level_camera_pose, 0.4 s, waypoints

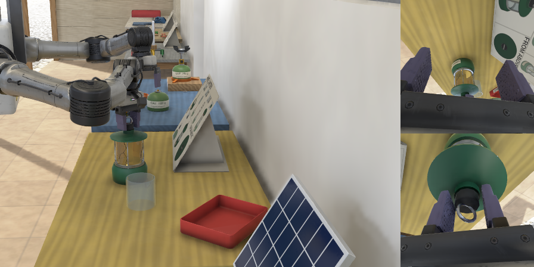R -224 456 1605, 0 100 0, -72 0 -69, 40. L -203 386 1895, 8 99 -14, 96 -11 -25, 94. Base. Camera 643, 0 29 96, 100 -1 0
R444614651500600500428500431040 L449596724508599486596489475094 B500500500

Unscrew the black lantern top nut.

R444614651500600500401500514040
